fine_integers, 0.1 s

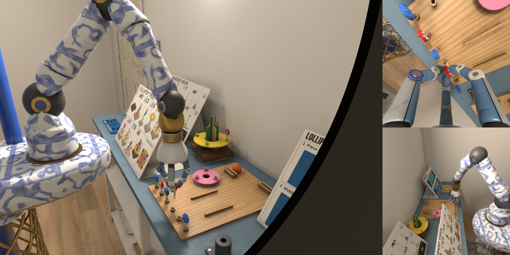R 358 -244 895, 1 0 -100, 50 -87 0, 12, tips 0 -13 146, 13 8 146, -12 6 146. Base. Camera 90 -862 1345, 44 82 -37, 88 -47 0
35752,-24442,89467,30335,8156,95,1197,0,-1341,14629,1298,751,14637,-1193,640,14574,0,0,0

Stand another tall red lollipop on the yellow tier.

39441,-21126,92345,30481,8035,20,0,0,-1025,14528,879,516,14432,-727,429,14410,9,13,-1
